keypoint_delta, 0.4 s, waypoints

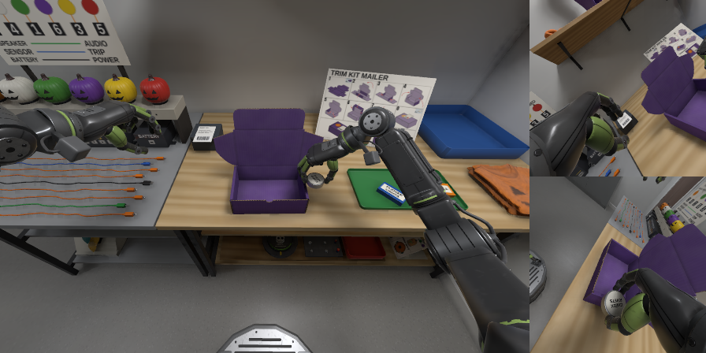R 155 445 419, 0 100 1, -99 0 17, 47, tips 16 15 124, 24 77 126, 6 77 125, -10 43 56, -22 42 51. L -269 277 384, 19 89 42, -35 46 -82, 35, tips 15 -22 124, 24 -72 126, 6 -72 125, -10 -40 66, -21 -39 60. Base. Head 0 46. Camera 573, 0 72 69, 100 0 0

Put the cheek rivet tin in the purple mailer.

R359508497486500513514501487t501518497i499491499m500490498r500499500l500500500 L499500500502498504499503497t500500500i500501500m500500500r500500499l500500500 B500500500 E500500
